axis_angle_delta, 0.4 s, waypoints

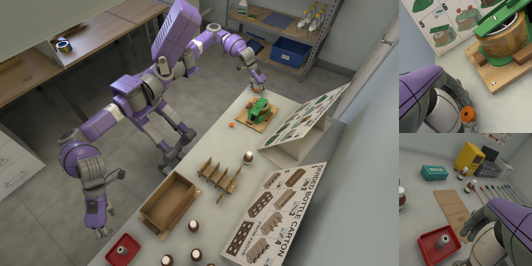R 419 -619 177, 0 0 -100, 57 -82 0, 40, tips 15 20 125, 23 74 125, 6 74 125, -10 40 66. L 451 411 17, 0 0 -100, -100 1 0, 24, tips 15 -28 124, 23 -68 125, 6 -67 125, -10 -40 65. Base. Camera 794 -569 935, -38 46 -81, 80 60 -3

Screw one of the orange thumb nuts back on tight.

right position: 0.0 0.0 0.0; thumb: 0.0 0.0 0.0; index: 0.0 0.0 0.0; middle: 0.0 -0.1 0.0; ring: 0.0 0.0 0.0
left position: 0.0 0.0 0.0; gripper: 0.6; thumb: 0.0 -1.1 -0.3; index: 0.0 0.6 -0.1; middle: 0.0 0.8 -0.2; ring: 0.0 0.0 -0.1
